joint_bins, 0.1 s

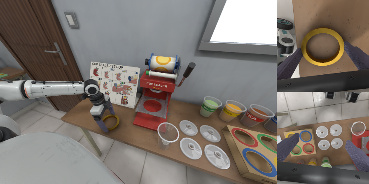R joints 155 26 -125 81 -36 102 -138, 405 -174 436, 0 0 -100, 0 100 0, 128. L joints 88 94 -104 122 85 -69 -34, 331 397 24, 7 -12 -99, 88 48 1, 115. Torso joints 297. Base. Head 34 37. Camera 142 49 520, 66 45 -60, 56 -83 0

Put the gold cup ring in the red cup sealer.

128 128 128 128 128 128 128 255 131 129 133 129 133 121 130 211 128 128 128 128 128 128
